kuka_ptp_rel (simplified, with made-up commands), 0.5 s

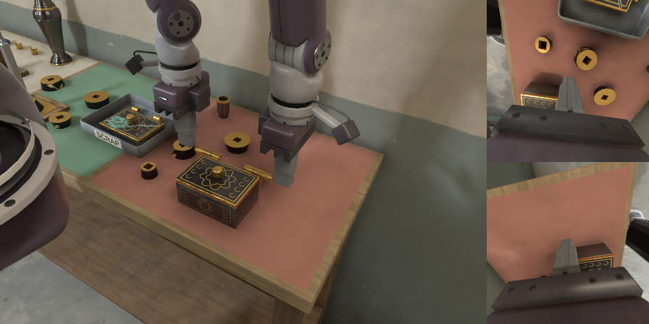R joints -1 44 31 88 0 15 -101, 445 -185 871, 1 0 -100, -98 -21 -1, 0. L joints -27 49 24 92 -1 15 -50, 404 13 871, 0 0 -100, 98 21 0, 0. Torso joints 804. Base. Camera 62 -437 1272, 58 52 -63, 68 -73 2

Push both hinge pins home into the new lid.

R: PTP_REL {A1 1.36, A2 -11.51, A3 -2.78, A4 6.45, A5 0.31, A6 7.70, A7 -1.63}
R: GRIP(40.0)
L: PTP_REL {A1 1.09, A2 -12.42, A3 -2.01, A4 7.64, A5 0.32, A6 6.62, A7 -1.41}
L: GRIP(40.0)
